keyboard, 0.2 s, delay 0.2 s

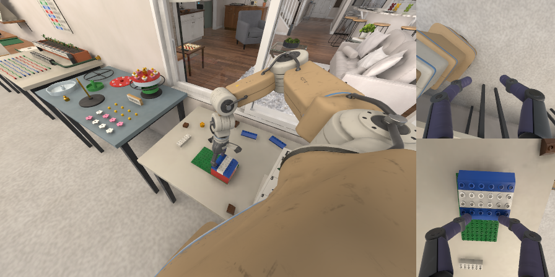R 52 547 363, 1 100 1, -55 1 -83, 48, tips 0 -34 145, 0 31 144. L -426 512 -115, 0 100 0, -100 0 8, 51, tips 0 34 146, 0 -33 146. Base. Head -42 48. Camera 644, 0 74 67, 100 0 0

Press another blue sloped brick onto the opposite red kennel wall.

R> r3 x29 index 0 1 0 L> w1
